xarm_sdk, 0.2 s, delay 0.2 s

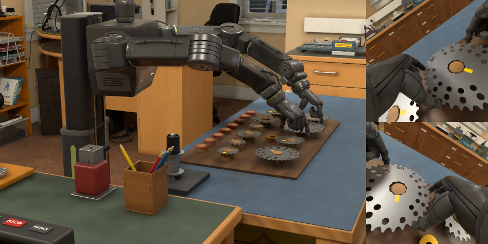R 631 -7 39, 8 23 -97, 95 -32 0, 51, tips 11 -4 104, 12 83 105, 5 37 63, -8 34 55, -18 33 50. L 673 115 40, -8 -23 -97, -95 32 0, 51, tips 11 4 104, 12 -83 105, 5 -37 62, -8 -34 55, -18 -33 50. Base. Camera 715 -1845 557, -23 94 -26, 97 24 -1
right.set_servo_cartesian([631.4, -7.4, 39.0, 179.9, -14.2, 71.5])
right.set_gripper_position(536)
right.move_thumb(10.7, -3.8, 103.9)
right.move_index(11.6, 82.5, 104.7)
right.move_middle(5.1, 36.7, 62.6)
right.move_ring(-8.0, 34.1, 55.1)
right.move_little(-18.1, 32.9, 49.9)
left.set_servo_cartesian([673.3, 115.4, 40.2, 180.0, -14.2, -108.5])
left.set_gripper_position(541)
left.move_thumb(10.6, 4.3, 103.8)
left.move_index(11.7, -82.5, 105.0)
left.move_middle(5.1, -36.7, 62.3)
left.move_ring(-8.2, -33.8, 55.4)
left.move_little(-18.0, -33.2, 50.2)
base.move(0.0, 0.0, 0.0)

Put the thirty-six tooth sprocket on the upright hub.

right.set_servo_cartesian([631.1, -6.5, 45.7, 179.9, -14.1, 71.5])
right.set_gripper_position(499)
right.move_thumb(13.8, -1.6, 105.1)
right.move_index(12.8, 81.2, 105.2)
right.move_middle(5.7, 36.7, 62.0)
right.move_ring(-8.0, 34.2, 55.1)
right.move_little(-17.9, 32.9, 50.0)
left.set_servo_cartesian([672.6, 114.7, 45.5, 179.9, -14.3, -108.6])
left.set_gripper_position(500)
left.move_thumb(14.5, 1.3, 104.8)
left.move_index(13.8, -80.1, 105.7)
left.move_middle(5.1, -36.4, 62.9)
left.move_ring(-8.2, -33.8, 56.2)
left.move_little(-17.8, -33.2, 50.3)
base.move(-0.1, 0.0, 0.0)
